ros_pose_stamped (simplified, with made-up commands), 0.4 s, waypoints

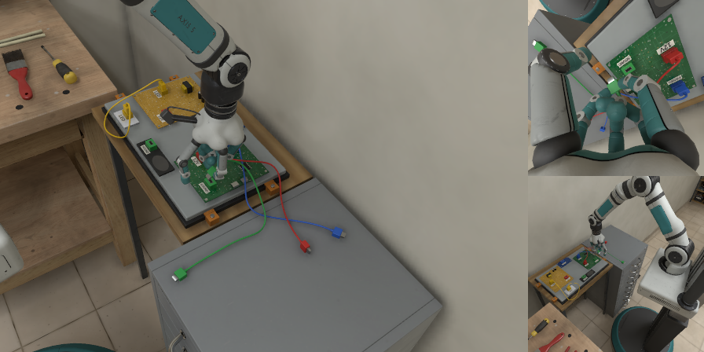R 561 -51 115, -10 1 -99, 98 -19 -10, 55, tips 0 -66 147, 15 -2 147, -9 -15 107, 14 -18 84, -16 -2 147. Base. Camera 124 -575 853, 50 44 -74, 71 -70 6
pose: {position: {x: 0.5613, y: -0.0509, z: 0.1154}, orientation: {x: -0.770, y: -0.636, z: 0.035, w: 0.036}}
gripper: {position: 0.0549}
thumb: {thumb_x: 0.0000, thumb_y: -0.0656, thumb_z: 0.1468}
index: {index_x: 0.0153, index_y: -0.0024, index_z: 0.1469}
middle: {middle_x: -0.0089, middle_y: -0.0150, middle_z: 0.1074}
ring: {ring_x: 0.0141, ring_y: -0.0185, ring_z: 0.0844}
little: {little_x: -0.0155, little_y: -0.0024, little_z: 0.1471}
base: {forward: 0.0000, left: 0.0000, turn_left: 0.000}

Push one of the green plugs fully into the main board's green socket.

pose: {position: {x: 0.6035, y: -0.0331, z: 0.0899}, orientation: {x: -0.765, y: -0.644, z: -0.002, w: 0.000}}
gripper: {position: 0.0562}
thumb: {thumb_x: 0.0000, thumb_y: -0.0657, thumb_z: 0.1468}
index: {index_x: 0.0004, index_y: -0.0013, index_z: 0.1391}
middle: {middle_x: -0.0121, middle_y: -0.0178, middle_z: 0.0954}
ring: {ring_x: 0.0127, ring_y: -0.0172, ring_z: 0.0930}
little: {little_x: 0.0001, little_y: -0.0001, little_z: 0.1385}
base: {forward: -0.0001, left: -0.0001, turn_left: 0.000}
